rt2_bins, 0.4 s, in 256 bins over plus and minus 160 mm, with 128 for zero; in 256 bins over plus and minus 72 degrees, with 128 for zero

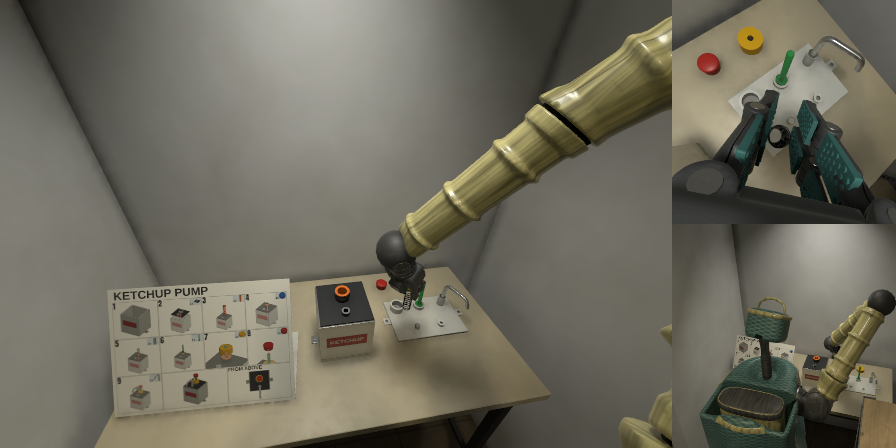R 615 -302 179, 32 -43 -85, -81 -59 -1, 23. Camera 139 -14 694, 85 -13 -51, -15 -99 0

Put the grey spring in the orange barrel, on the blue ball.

0 135 179 166 128 128 157 214
